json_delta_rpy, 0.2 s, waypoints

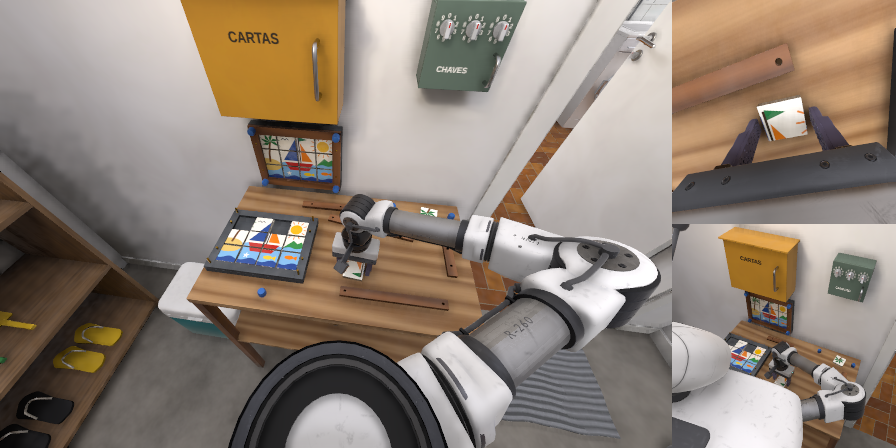R 616 -42 16, 0 -1 -100, 22 98 -1, 66. Base. Camera 248 1 632, 65 1 -76, 2 -100 0

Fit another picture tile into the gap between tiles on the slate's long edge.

{"arm": {"position": {"x": -0.1, "y": 0.0, "z": 0.1}, "grip": 0.24}}
